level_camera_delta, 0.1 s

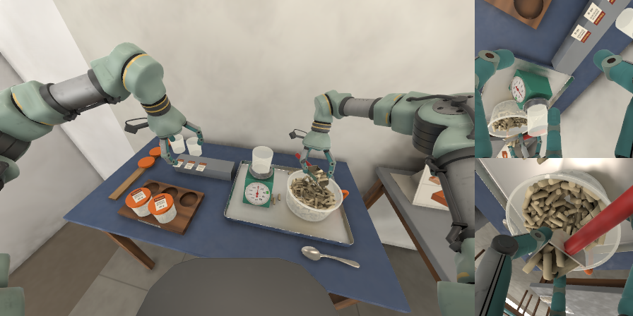R 272 426 433, -10 94 -32, 93 20 31, 89, tips 0 -11 147, 68 40 144, -53 42 145. L -177 300 408, 8 96 27, -74 -13 66, 96, tips 0 56 146, 48 -28 147, -49 -28 146. Base. Head 0 40. Camera 1369, 0 65 76, 100 0 0

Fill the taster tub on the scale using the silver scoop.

R514486506491547499485t500522486i498490502m505479502 L501500500500500500501t500500500i500500500m500500500 B500500500 E500500
